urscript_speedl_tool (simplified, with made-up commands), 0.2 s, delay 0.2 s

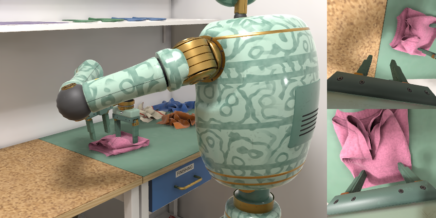R -145 487 1483, 0 100 0, -73 0 68, 90. L -215 402 1278, 12 98 13, 68 -18 72, 51. Base. Camera 1312, 0 24 97, 100 0 0

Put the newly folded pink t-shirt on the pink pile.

right: speedl(in_tool([-0.078, 0.003, 0.005, 0.00, 0.00, 0.34]), a=5)
right: rq_move(47)
left: speedl(in_tool([0.000, 0.000, 0.000, 0.00, 0.00, 0.00]), a=5)
left: rq_move(136)
set_base([0.000, 0.000, 0.00])
